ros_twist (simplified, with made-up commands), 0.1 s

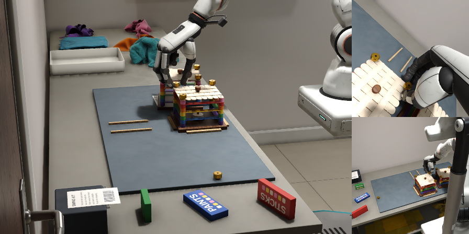R 617 -88 139, -1 -1 -100, 99 16 -1, 25, tips 21 43 177, 34 89 178, 9 90 178, -14 57 94, -30 55 85. Base. Camera 981 1706 711, -18 -92 -36, -98 20 0

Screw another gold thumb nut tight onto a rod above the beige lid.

twist: {linear: {x: 0.001, y: -0.002, z: 0.005}, angular: {x: 0.00, y: 0.03, z: 1.16}}
gripper: {position: 0.025}
thumb: {thumb_x: 0.000, thumb_y: 0.000, thumb_z: 0.000}
index: {index_x: 0.000, index_y: 0.000, index_z: 0.000}
middle: {middle_x: 0.000, middle_y: 0.000, middle_z: 0.000}
ring: {ring_x: 0.000, ring_y: 0.000, ring_z: 0.000}
little: {little_x: 0.000, little_y: 0.000, little_z: 0.000}
cmd_vel: {linear: {x: 0.000, y: 0.000}, angular: {z: 0.00}}
